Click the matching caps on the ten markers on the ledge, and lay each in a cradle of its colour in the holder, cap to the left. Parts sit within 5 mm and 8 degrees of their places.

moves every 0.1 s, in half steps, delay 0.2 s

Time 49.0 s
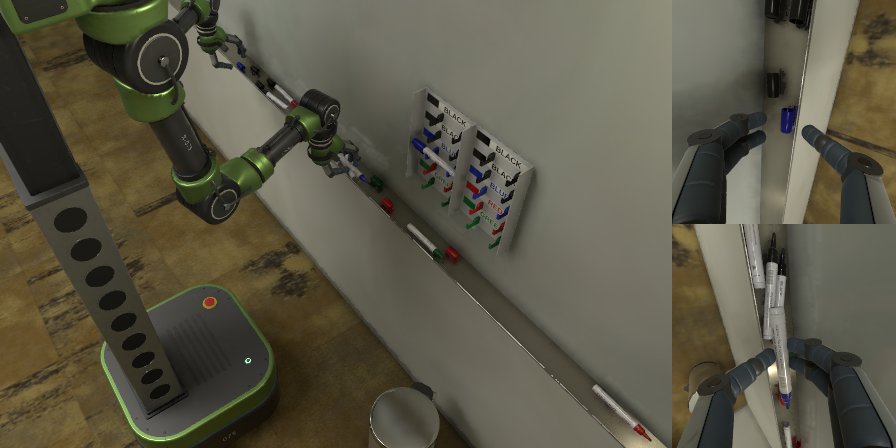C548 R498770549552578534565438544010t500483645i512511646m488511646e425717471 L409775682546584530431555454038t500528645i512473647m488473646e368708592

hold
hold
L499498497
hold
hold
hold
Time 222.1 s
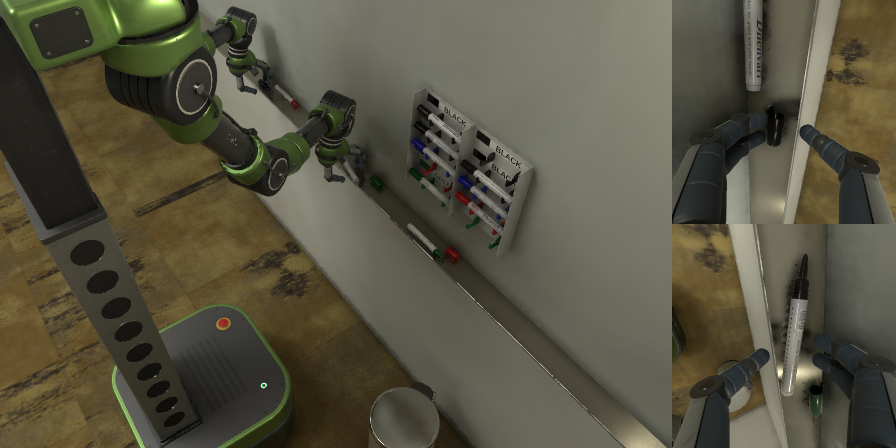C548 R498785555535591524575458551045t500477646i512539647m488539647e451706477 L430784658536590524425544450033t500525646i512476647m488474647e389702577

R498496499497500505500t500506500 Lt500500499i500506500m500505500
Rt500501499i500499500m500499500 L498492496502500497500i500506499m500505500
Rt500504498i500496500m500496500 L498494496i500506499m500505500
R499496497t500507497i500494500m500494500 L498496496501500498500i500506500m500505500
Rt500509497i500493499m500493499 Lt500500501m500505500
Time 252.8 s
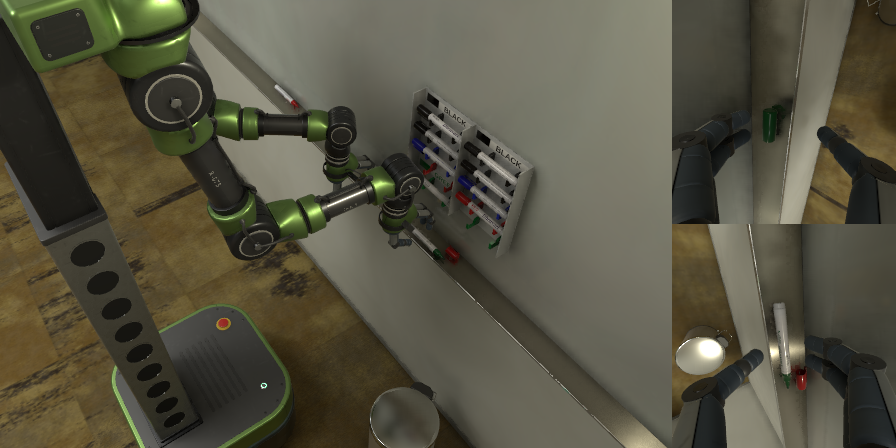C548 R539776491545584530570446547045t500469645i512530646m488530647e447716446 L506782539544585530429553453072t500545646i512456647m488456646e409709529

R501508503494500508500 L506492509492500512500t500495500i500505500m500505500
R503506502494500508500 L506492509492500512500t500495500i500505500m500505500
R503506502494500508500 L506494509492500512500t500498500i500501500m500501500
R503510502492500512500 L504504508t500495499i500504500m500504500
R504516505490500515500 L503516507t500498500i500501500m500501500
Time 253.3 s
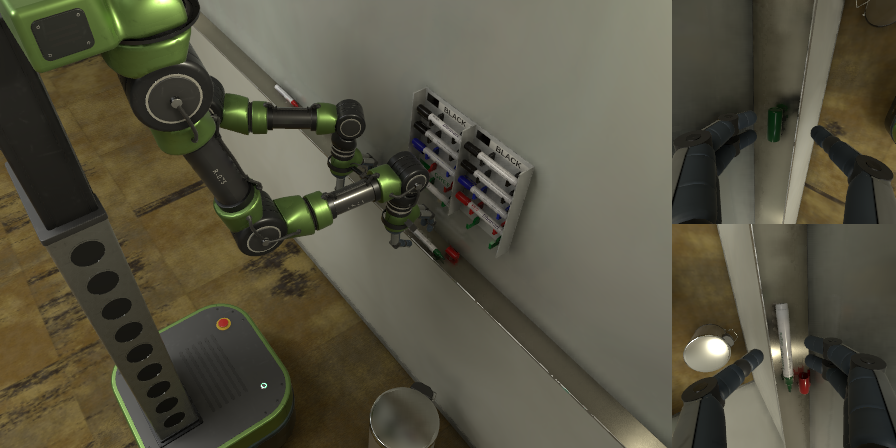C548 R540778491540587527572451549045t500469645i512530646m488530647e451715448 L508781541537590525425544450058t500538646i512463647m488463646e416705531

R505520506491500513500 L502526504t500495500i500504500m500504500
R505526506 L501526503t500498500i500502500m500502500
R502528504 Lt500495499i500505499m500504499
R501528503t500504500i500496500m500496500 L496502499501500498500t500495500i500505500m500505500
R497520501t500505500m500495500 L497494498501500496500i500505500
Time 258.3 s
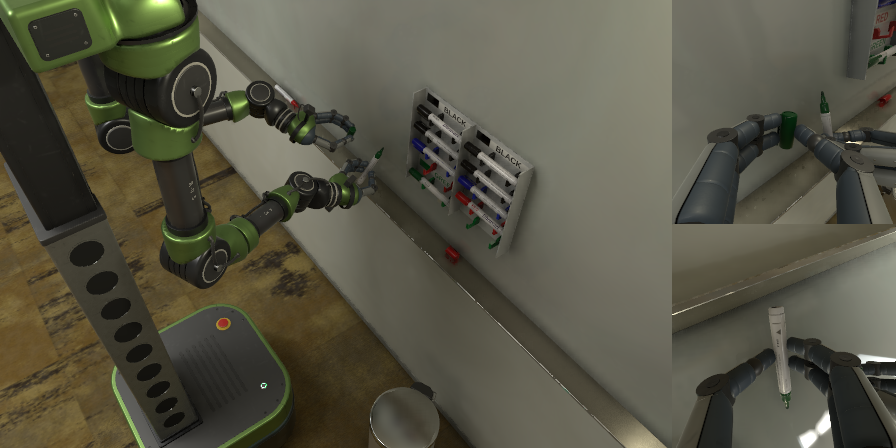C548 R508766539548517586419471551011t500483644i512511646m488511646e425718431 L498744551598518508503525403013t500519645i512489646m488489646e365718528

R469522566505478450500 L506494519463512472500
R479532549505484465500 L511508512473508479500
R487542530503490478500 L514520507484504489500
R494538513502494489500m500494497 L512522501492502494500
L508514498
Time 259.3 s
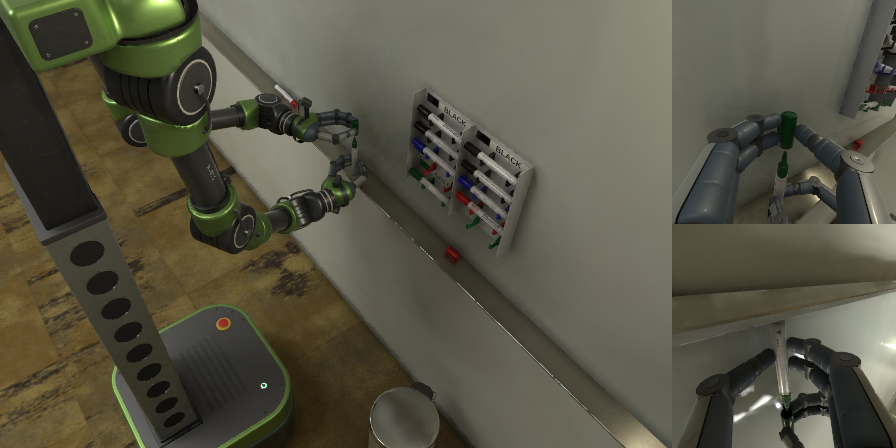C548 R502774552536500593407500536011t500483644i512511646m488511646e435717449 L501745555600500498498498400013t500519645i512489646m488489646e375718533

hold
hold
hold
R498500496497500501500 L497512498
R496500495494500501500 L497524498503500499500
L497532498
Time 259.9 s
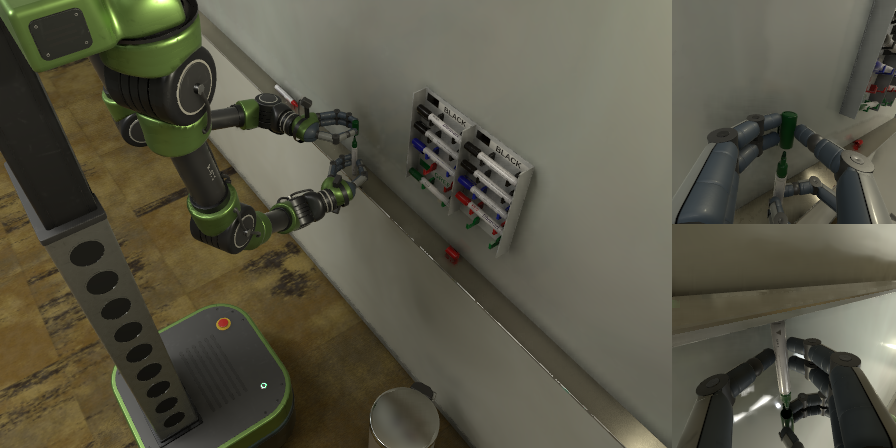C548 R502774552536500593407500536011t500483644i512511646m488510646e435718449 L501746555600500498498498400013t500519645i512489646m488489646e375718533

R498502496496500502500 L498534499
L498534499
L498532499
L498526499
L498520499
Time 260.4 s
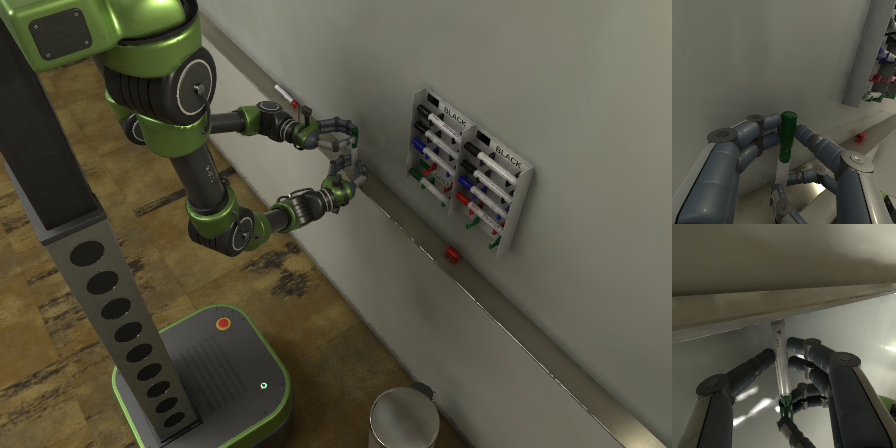C548 R502774552536502593407500536011t500483644i512511646m488510646e434718448 L501753555600499498498499400013t500519645i512489646m488489646e377718534

L498512499
hold
hold
hold
Rt500508497i500493497m500493497 Lt500495499i500505498m500504499
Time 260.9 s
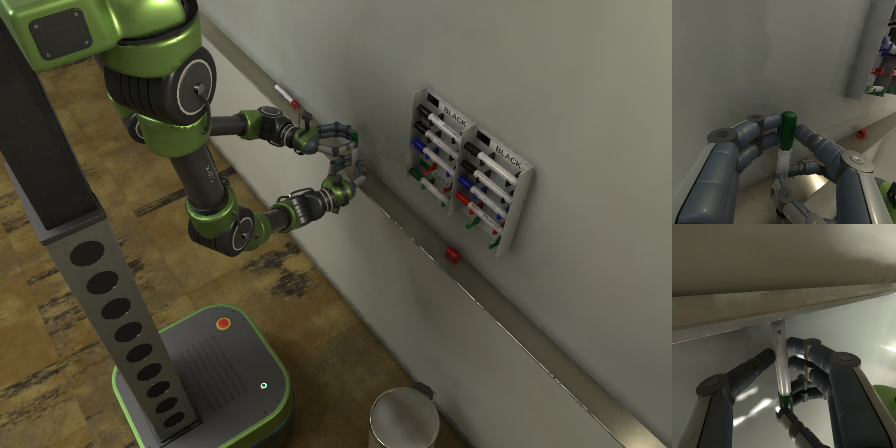C548 R502774552536502593407500536011t500483644i512511646m488510646e434718448 L501756555600499498498499400013t500519645i512489646m488489646e378718535

Rt500514494i500489495m500488495 Lt500498500i500502500m500501500
Rt500517493i500487494m500487494 Lt500501500i500499500m500499500
Lt500502500i500498500m500498500
Ri500487495 Lt500503500i500497500m500496500
Lt500503500i500497500
Li500496500m500495500
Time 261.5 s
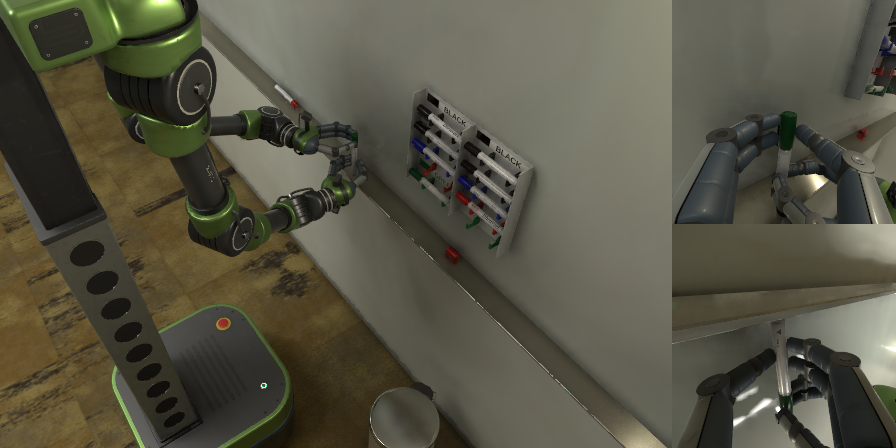C548 R502774552536502593407500536009t500484644i512510646m488510646e434718448 L501756555600500498498499400019t500522645i512487647m488486646e378718535

Lt500499500i500493500m500494500
hold
L500496500
L500488500
L498470499
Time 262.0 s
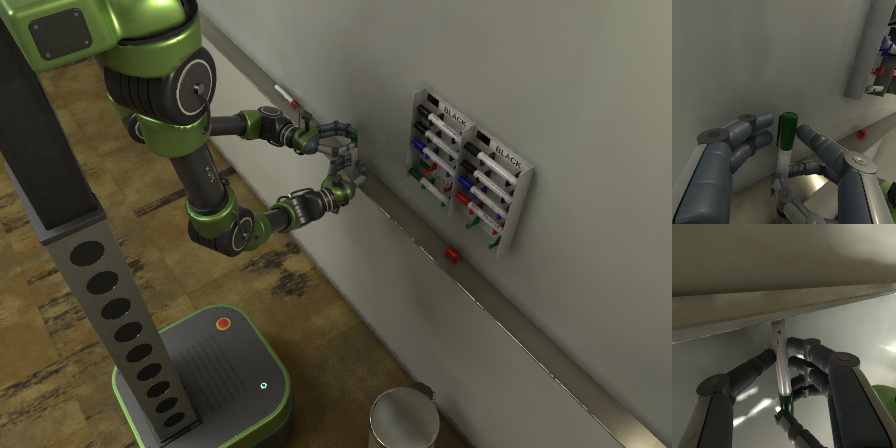C548 R502774552536502593407500536009t500484644i512510646m488510646e434718447 L501755555600500498498499400025t500522645i512480647m488480646e378718535

L498454499
L498444499
L499446494
L501462474
L504480452502500501500
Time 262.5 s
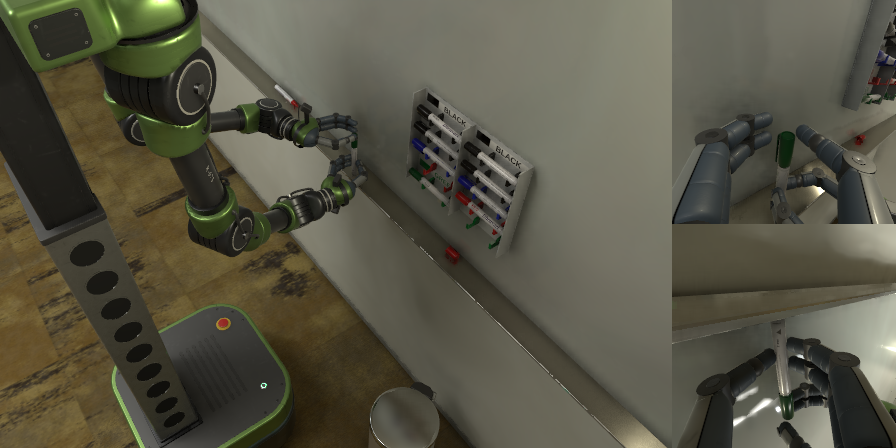C548 R502774552536502593407500536009t500484644i512510646m488510646e434718447 L501747555600500498498499400025t500522645i512479647m488480646e375718533

L503496453
L500506471
L500512490
L499518497
L498522499
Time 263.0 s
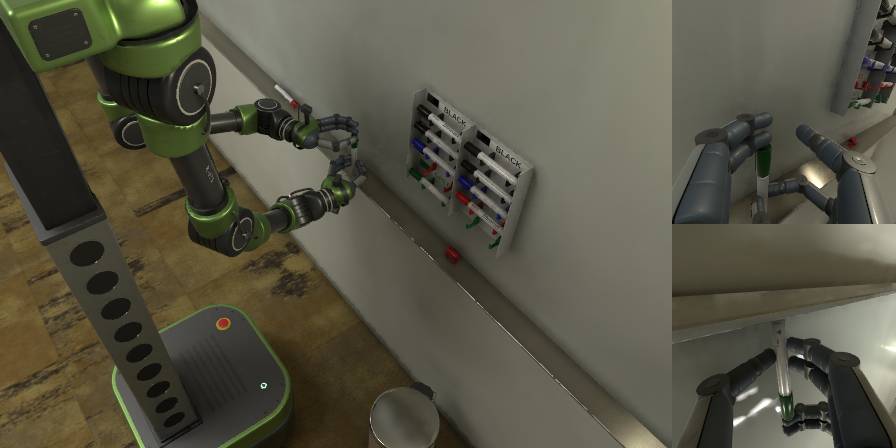C548 R502774552536502593407500536009t500484644i512510646m488510646e434718447 L501746548600500498498500400025t500522645i512479647m488480646e372718531

L498524499
L497530498
L497534498m500500501
L497534498
hold
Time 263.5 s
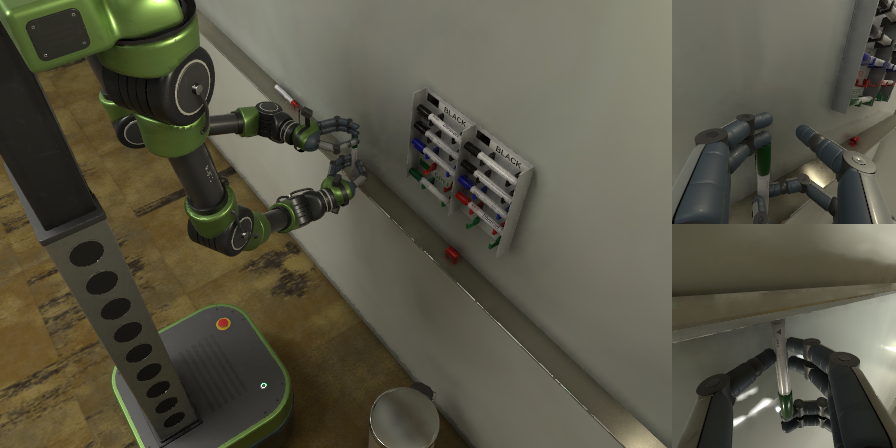C548 R502774552536502593407500536009t500483644i512510646m488510646e435718448 L502747548600498498498503400026t500522645i512479647m488479647e374718532

hold
hold
L482510498t500509501i500491500m500491500
L467492499t500517501i500483500m500480500
R499498497 L449482504495500507500t500522500i500478500m500470498
R502494494 L440480513503498507500m500471498
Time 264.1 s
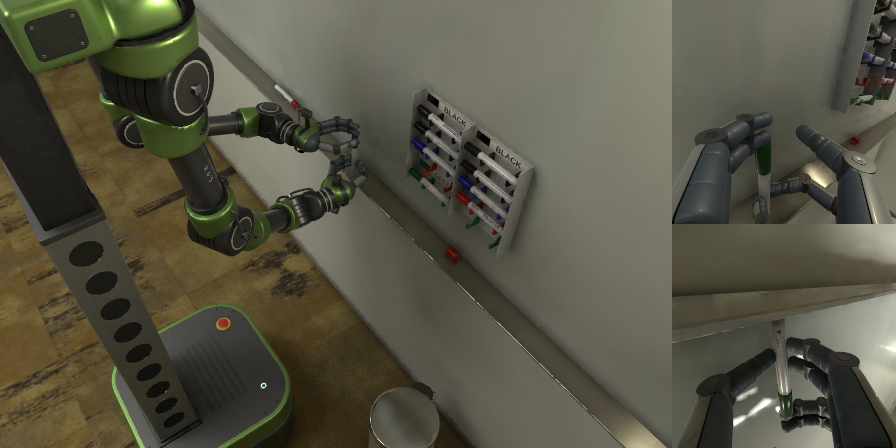C548 R501774552536502593407500536009t500484644i512510646m488510646e434718448 L501747548600499498498503400033t500526646i512475647m488476647e372718531

R501484488503502507500 L435484524510494510500m500481498
R501472481506504516500t500514494i500486493m500485494 L436496534518492512500t500504500m500499500
R505460467513506533500 L441504544525492517500m500507501
R510456451519510550500 L448510551528490519500m500508501
R513458439528512562500 L454512553530492520500i500499500m500505501
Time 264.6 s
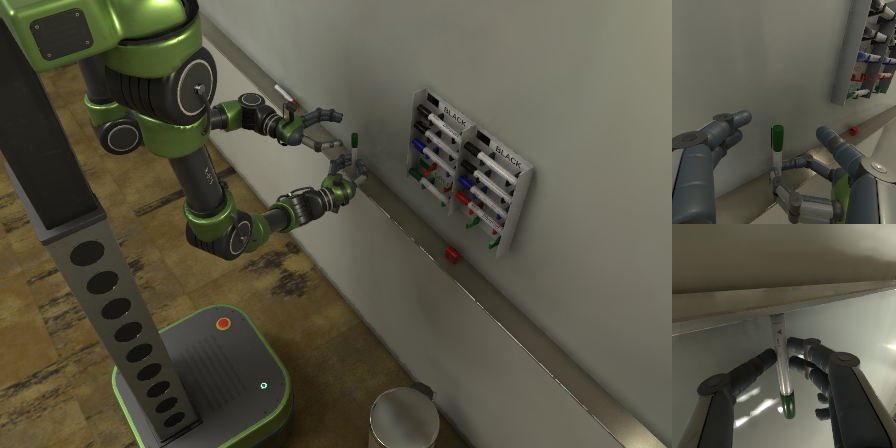C548 R502771551537503593407495537009t500484644i512510646m488511646e431718442 L489745553600506501501509400076t500545645i512456647m488448646e361718525

R513462431532512570500 L458514551529492522500
R510466432533512571500 L462512549527492521500
R510468436534510567500 L463512547525494520500m500501500
R509470441532510563500 L464512546524494519500
R511474442533510561500 L464512546522496517500
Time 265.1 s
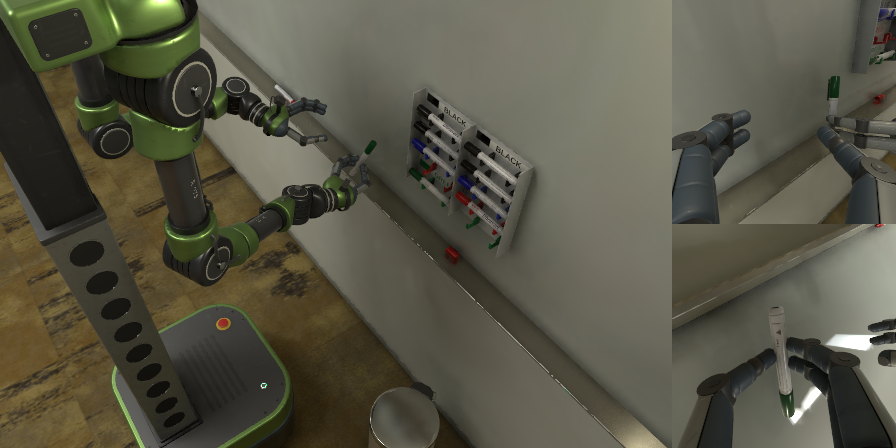C548 R505763536544503590427443537009t500484644i512510646m488510646e422718427 L479748565597520510503531405073t500546646i512456647m488455647e359718521

R511474442533512561500 L466512547522496517500
R514476441535512563500 L466512547522496517500
R515476440536510564500 L466514547522496517500
R517476439540510566500 L464516548522496517500
R520474436545512572500 L464518553524498519500
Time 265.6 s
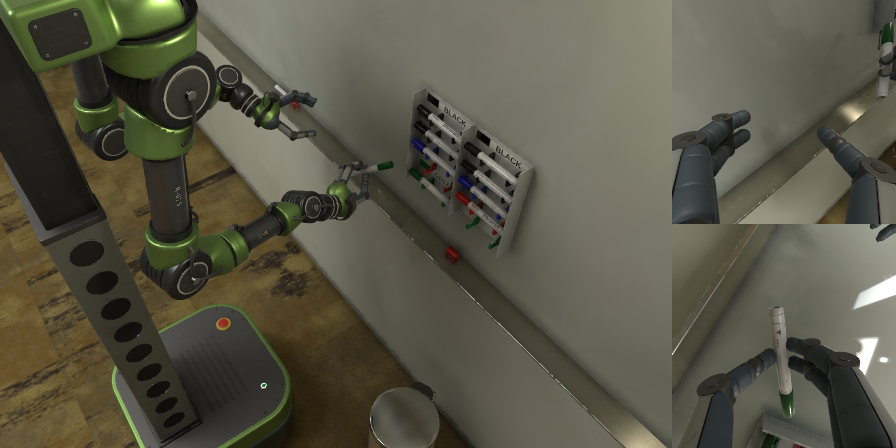C548 R508758524550502586463410524009t500484644i512510646m488510646e414716423 L472752575594530517501546411073t500546646i512456647m488455647e359718520

R526472433551514578500 L462518556525498520500
R530472428556514582500 L461520561526498523500
R533472428557514583500 L461520561526500523500
R534470426560514582500 L461522561524500526500
R535472427561514581500 L463522562524500526500
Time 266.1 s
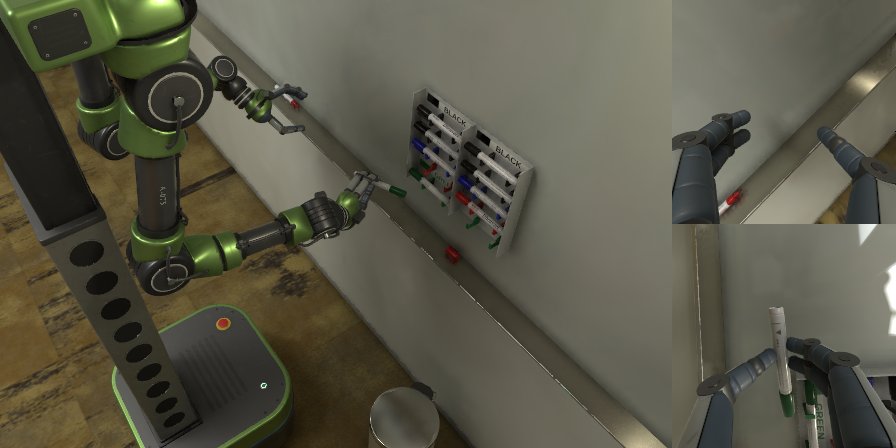C548 R513754511557502582512401494009t500484644i512510646m488510646e408716428 L465755586589538523495560420073t500546646i512456647m488455647e361718521

R537476428564514580500 L464522560521500529500
R540478431565514578500 L464522560520502528500
R543480430566514577500 L465522561518504530500
R545480431567514575500 L464524563517504531500
R546482432568514574500 L464522563517504531500
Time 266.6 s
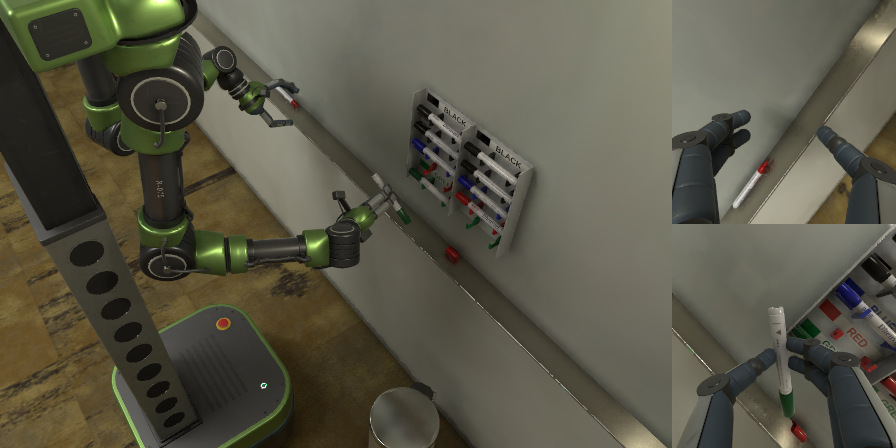C548 R522748494565502576562442448009t500484644i512510646m488510646e413717436 L457761601580552529480570432073t500546646i512456647m488455647e365718526

R548484433568514574500 L464524563515504532500
R548486433570514572500 L465524561513506531500
R550486435572514571500 L467524562513508531500
R550488437575514568500 L469526563510508531500
R555490441576514566500 L470526565510508531500
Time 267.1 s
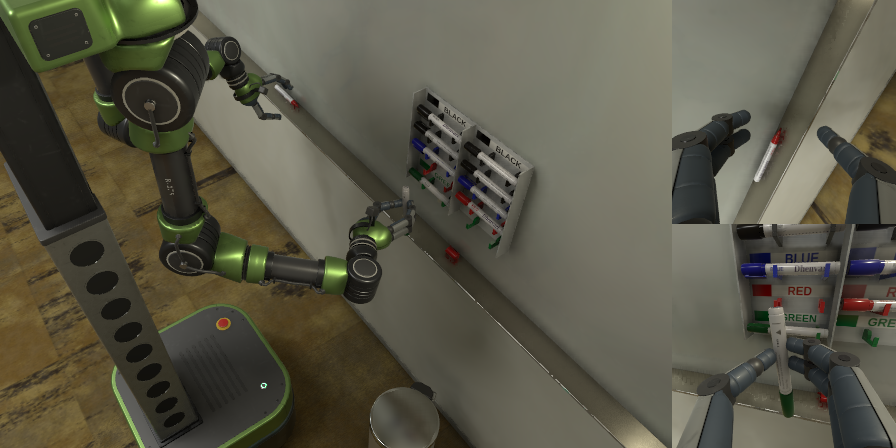C548 R531745481571502570570504429009t500484644i512510646m488510646e423718438 L450766613570564532463571440073t500546646i512456647m488455647e371718534

R558492443577516565500 L471528563507508532500
R561494443577516565500 L471528563507510532500
R563496444580516564500 L471526560506510531500
R563498444579514561500 L472524558504510529500
R562498448577514558500 L475522551503510524500
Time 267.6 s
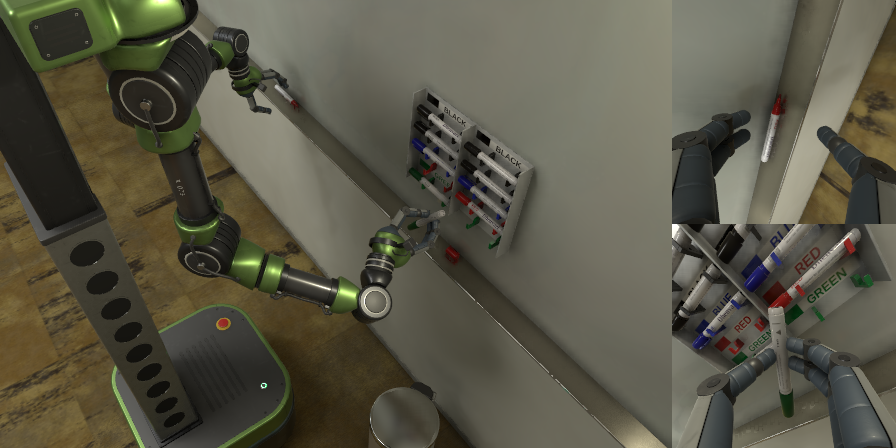C548 R544744469578501563544570444009t500484644i512510646m488510646e432718436 L444773626557576532444564448073t500546646i512456647m488455647e378716545

R557498452573512553500 L481518542501508520500
R550498459564512544500 L484514530501506516500
R537498467553510536500 L490508522500504510500
R525498478533508523500 L493504510501502506500
L497500505
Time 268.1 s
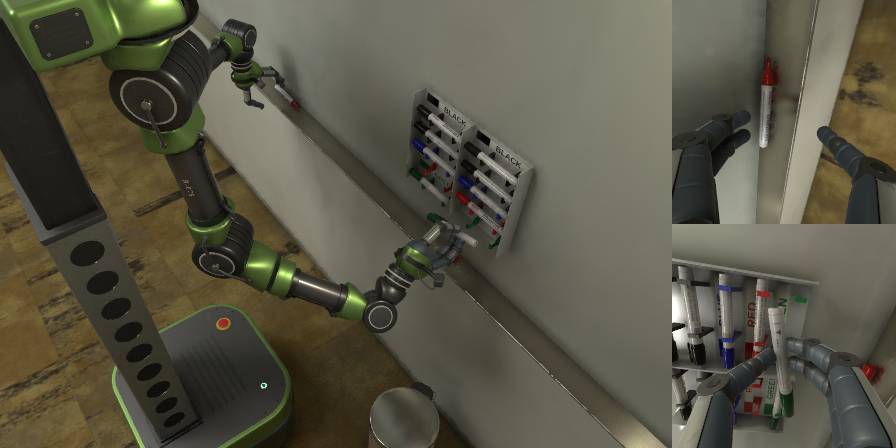C548 R557744458583500555505600492009t500484644i512510646m488510646e437718436 L440777637546584530431555453073t500546646i512456647m488455647e382714554

hold
R498498499
hold
hold
R510498507502498501500
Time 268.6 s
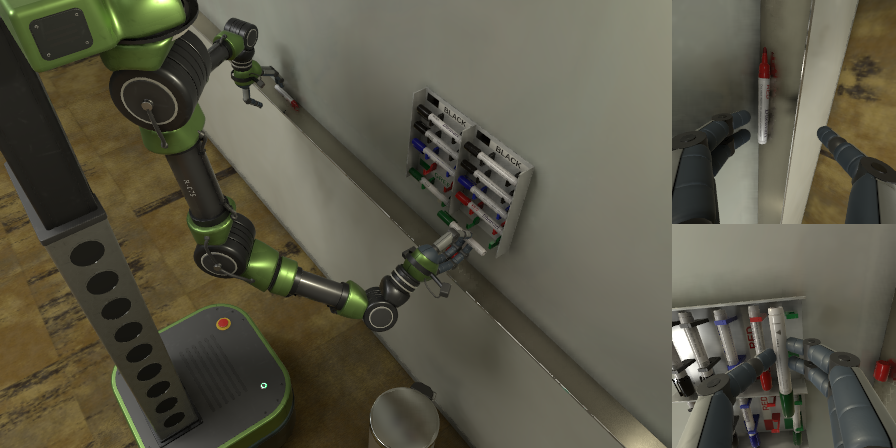C548 R558743456584500554500600499009t500484644i512510646m488510646e437718436 L439778637545584531430555453073t500546646i512456647m488455647e383714554

R528498519503496502500
R543498529
R546500532
R538502526
R525506517
R512510511
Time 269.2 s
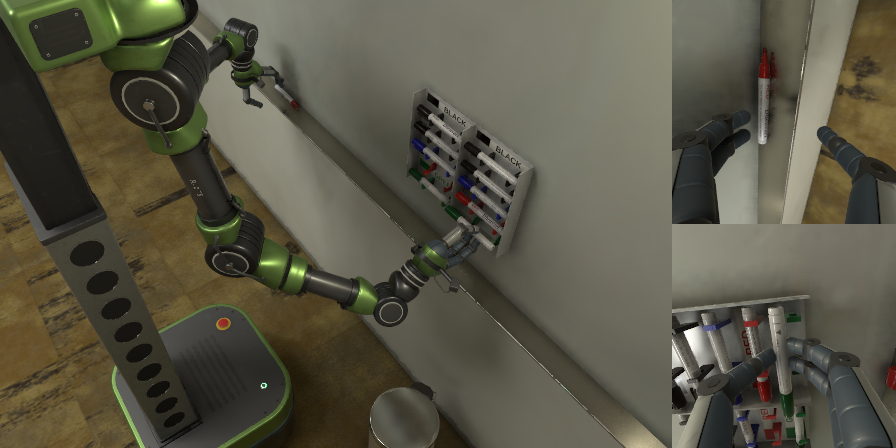C548 R565743461583500555499600501009t500484644i512510646m488510646e445717436 L439778637545584531430555453073t500546646i512456647m488455647e383714554

R505514503i500488495m500487494
R500514500t500507498i500494498m500493498
Rt500499500i500501500m500500501
R498504499t500498500i500501500m500502500
Rt500497500i500502500m500503500
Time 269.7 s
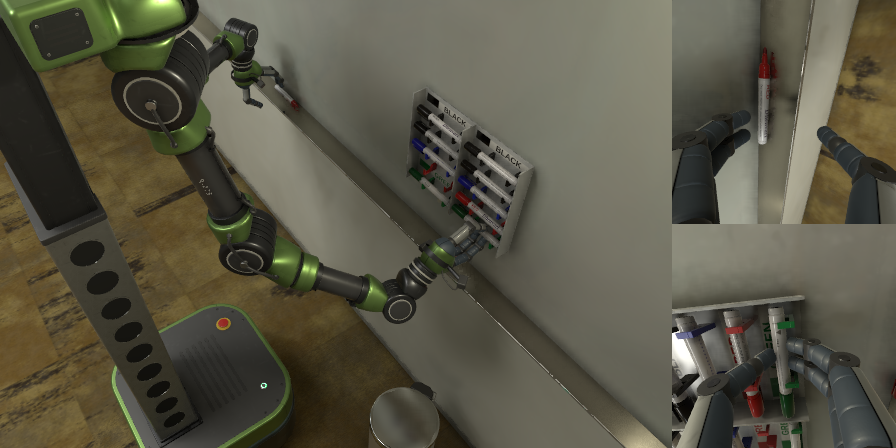C548 R568746463583500555499600501011t500483644i512511646m488511647e449716436 L439778637545584531430555453073t500546646i512456647m488455647e382714554

Rt500497499i500503499m500504499
Rt500497500i500503500
Rt500499500i500503500
Rt500501501i500506500m500505500
Rt500500501
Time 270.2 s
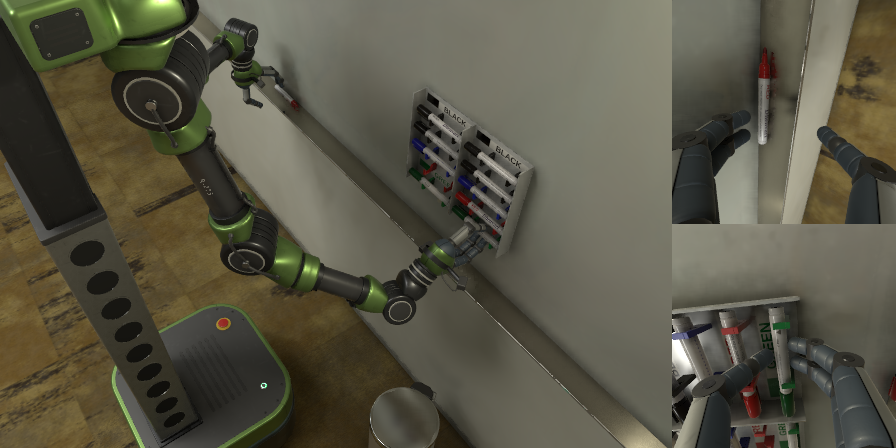C548 R568746463583500555499600501019t500479644i512514646m488515646e449716436 L439778637545584531430555453073t500546646i512456647m488455647e382714554

Rm500504501
R497498498i500503501
hold
Rm500501500
hold
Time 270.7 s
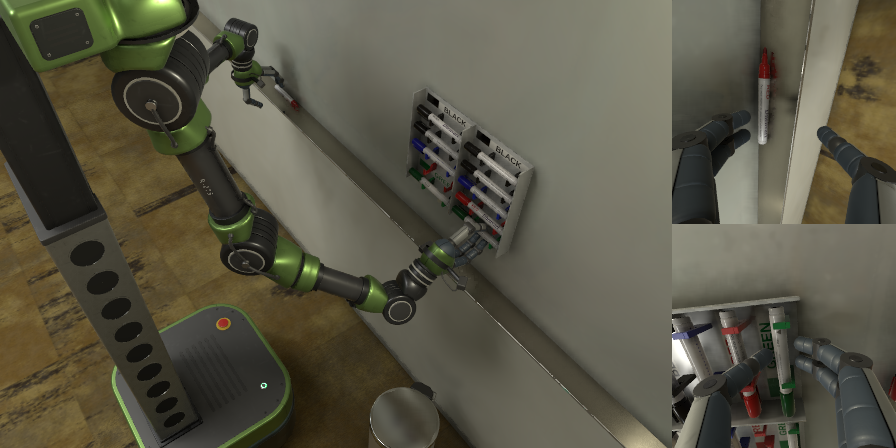C548 R568746463583500555499600501024t500479645i512521647m488520647e449716436 L439778637545584531430555453073t500546646i512456647m488455647e382714554

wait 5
R485498490
R472498481
R452498467
R442498460495498497500t500495501i500504500m500504500
R447502471471498490500t500487501i500512500m500513500
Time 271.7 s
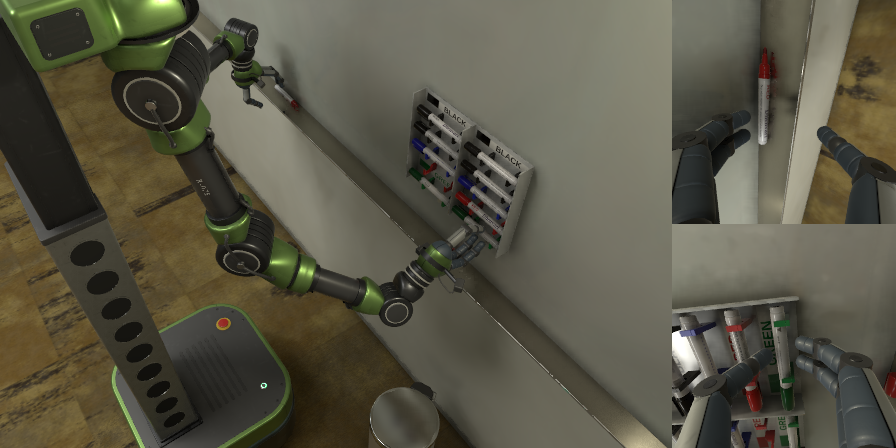C548 R563746459583501555499600501024t500479645i512521647m488520647e445717436 L439778637545584531430555453073t500546646i512456647m488455647e382714554

R462508488440496481500t500479500i500520500m500520500
R473514504418494475500t500480500i500520500m500520500
R480516508408490471500
R480520508407486470500
R482520509408482468500
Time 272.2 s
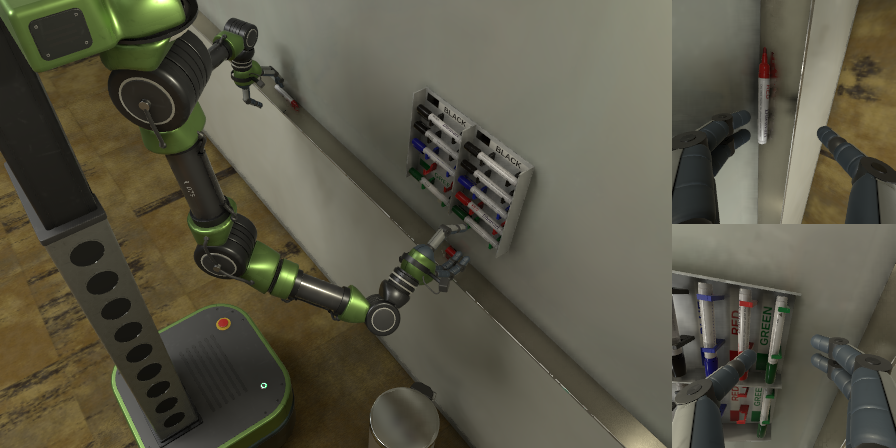C548 R556749458582513555511592461068t500457646i512542647m488542647e437718435 L439778637545584531430555453073t500546646i512456647m488455647e382714554

R482522509408478468500
R484524513411474468500
R485526514411470468500
R485528514412468469500
R487528515412464469500
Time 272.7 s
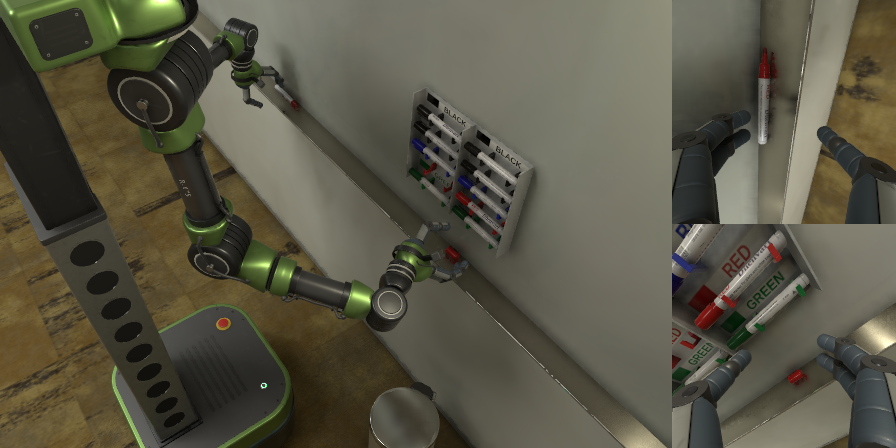C548 R553754461579531553538544418072t500455646i512544647m488544647e435718435 L439778637545584531430555453073t500546646i512456647m488455647e382714554

R487530515413462472500
R490530515413458474500
R491532516414456477500
R493532517415452478500
R495534518416450481500
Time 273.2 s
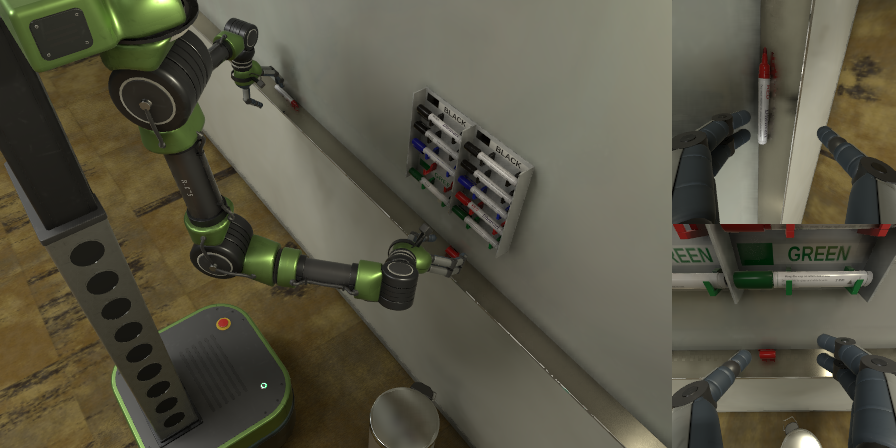C548 R550761464573548549563481425072t500455646i512544647m488544647e436718436 L439778637545584531430555453073t500546646i512456647m488455647e382714554

R496534519419446483500
R496536519420442486500
R498536521423438488500
R500538522425436490500
R500538522430436493500
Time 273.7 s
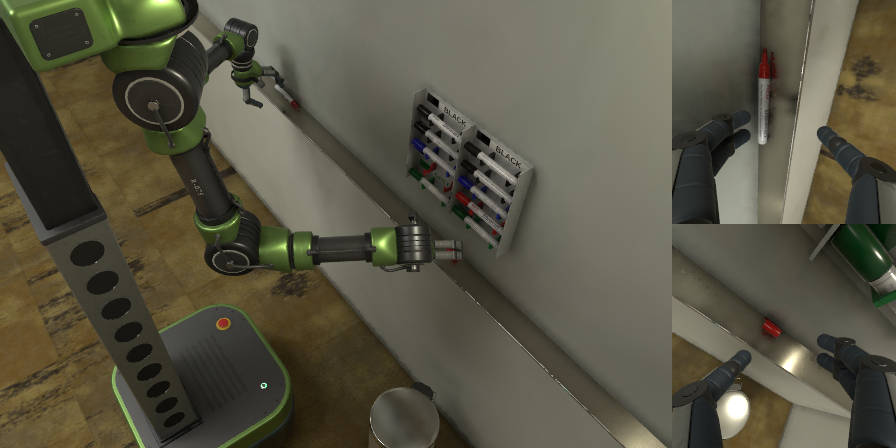C548 R549769468561567542578442479072t500455646i512544647m488544647e443717437 L439778637545584531430555453073t500546646i512456647m488455647e383714554

R501536520436438495500
R500530517446444497500
R500524514457454499500
R499516509473470501500
hold
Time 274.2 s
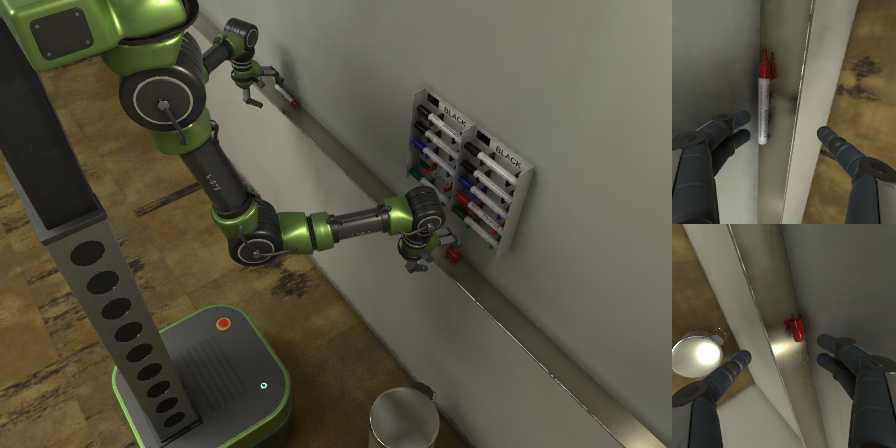C548 R550777473546583532571444542072t500455646i512544647m488544647e451716442 L439778637545584531430555453073t500546646i512456647m488455647e382714554

hold
hold
hold
R517518507497500501500 L505508503499500502500
R533536513 L513518509
R536546515496500502500 L520528514498500503500
